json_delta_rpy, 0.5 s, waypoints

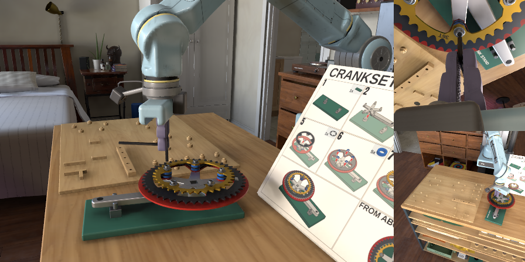R 669 143 957, -1 1 -100, 48 88 1, 4. Base. Camera 822 714 1156, -34 -89 -29, -93 35 1

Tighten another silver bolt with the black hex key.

{"arm": {"position": {"x": 0.7, "y": 1.9, "z": 0.0}, "rotation": {"roll": -0.1, "pitch": -0.1, "yaw": 21.8}, "grip": 0.00}, "base": {"forward": 0.0, "left": -0.6, "turn_left": 0.0}}
